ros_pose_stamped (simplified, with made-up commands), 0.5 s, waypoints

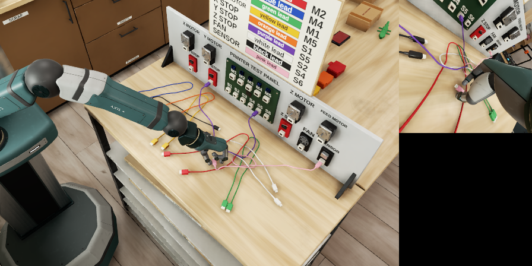R 572 522 18, 12 -2 -99, 61 79 5, 12, tips 15 28 124, 15 66 126, 6 43 74. Base. Camera 1023 33 1009, -45 42 -78, 69 73 -1
pose: {position: {x: 0.5724, y: 0.5223, z: 0.0175}, orientation: {x: 0.324, y: 0.944, z: 0.008, w: 0.059}}
gripper: {position: 0.0117}
thumb: {thumb_x: 0.0150, thumb_y: 0.0279, thumb_z: 0.1243}
index: {index_x: 0.0151, index_y: 0.0658, index_z: 0.1257}
middle: {middle_x: 0.0064, middle_y: 0.0434, middle_z: 0.0736}
base: {forward: 0.0000, left: 0.0000, turn_left: 0.000}

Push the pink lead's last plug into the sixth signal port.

pose: {position: {x: 0.5696, y: 0.5190, z: 0.0165}, orientation: {x: 0.319, y: 0.946, z: 0.006, w: 0.056}}
gripper: {position: 0.0012}
thumb: {thumb_x: 0.0153, thumb_y: 0.0344, thumb_z: 0.1241}
index: {index_x: 0.0164, index_y: 0.0548, index_z: 0.1257}
middle: {middle_x: 0.0064, middle_y: 0.0434, middle_z: 0.0746}
